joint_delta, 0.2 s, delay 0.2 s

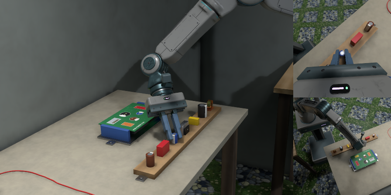R joints -29 63 8 71 36 66 50, 473 435 35, -53 41 -75, 61 79 0, 17. Torso joints 530. Camera -1 1240 490, 54 -77 -34, -83 -56 -4

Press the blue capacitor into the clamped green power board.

R508440500545524485538484
